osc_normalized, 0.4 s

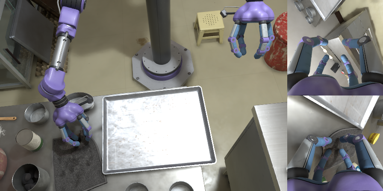R 785 -535 32, 57 15 -81, 73 -54 42, 44, tips 0 -29 179, 34 0 179, 0 34 179, -35 2 178. L 713 202 285, 68 -18 -71, -73 -10 -68, 70, tips 0 44 179, 44 0 179, 0 -45 179, -45 0 179. Camera 1230 -235 1094, -48 1 -88, 20 97 -10

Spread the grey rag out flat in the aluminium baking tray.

[-0.016, -0.006, -0.020, 0.000, 0.000, 0.000, 0.70, 0.000, 0.040, 0.001, -0.043, 0.000, 0.001, 0.000, -0.037, 0.001, 0.035, 0.000, 0.001, 0.000, 0.000, 0.000, 0.000, 0.000, 0.000, 0.28, 0.000, 0.000, 0.000, 0.000, 0.000, 0.000, 0.000, 0.000, 0.000, 0.000, 0.000, 0.000]
